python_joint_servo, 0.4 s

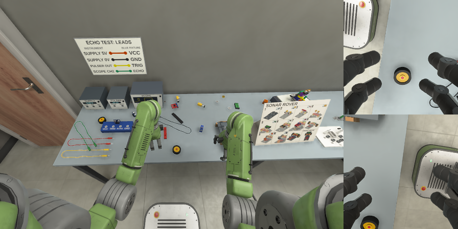R joints 12 -37 77 66 128 137 -74, 411 -272 962, -1 0 -100, -98 -18 1, 78, tips 18 -48 147, 18 46 147, -18 46 147, -18 -46 147. L joints -17 -21 68 70 112 158 -39, 439 87 1002, 0 0 -100, 98 22 0, 55, tips 18 39 147, 18 -32 147, -18 -32 147, -18 32 147. Torso joints 812. Base. Head 0 52. Camera 108 -1 1653, 62 0 -79, 0 -100 0
right.servo_j([0.218, -0.641, 1.353, 1.154, 2.236, 2.385, -1.296])
right.gripper.move(0.078)
right.move_thumb(0.018, -0.048, 0.147)
right.move_index(0.018, 0.046, 0.147)
right.move_middle(-0.018, 0.046, 0.147)
right.move_ring(-0.018, -0.046, 0.147)
left.servo_j([-0.297, -0.373, 1.179, 1.224, 1.948, 2.753, -0.677])
left.gripper.move(0.055)
left.move_thumb(0.018, 0.039, 0.147)
left.move_index(0.018, -0.032, 0.147)
left.move_middle(-0.018, -0.032, 0.147)
left.move_ring(-0.018, 0.032, 0.147)
torso.move(0.812)
base.move(0.000, 0.000, 0.000)
head.move(0.000, 0.902)

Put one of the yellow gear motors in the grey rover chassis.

right.servo_j([0.178, -0.577, 1.377, 1.013, 2.319, 2.277, -1.815])
right.gripper.move(0.084)
right.move_thumb(0.018, -0.050, 0.147)
right.move_index(0.018, 0.050, 0.147)
right.move_middle(-0.018, 0.050, 0.147)
right.move_ring(-0.018, -0.050, 0.147)
left.servo_j([-0.275, -0.209, 0.945, 1.324, 1.855, 2.854, -0.116])
left.gripper.move(0.019)
left.move_thumb(0.018, 0.024, 0.145)
left.move_index(0.018, -0.017, 0.143)
left.move_middle(-0.018, -0.017, 0.143)
left.move_ring(-0.018, 0.017, 0.143)
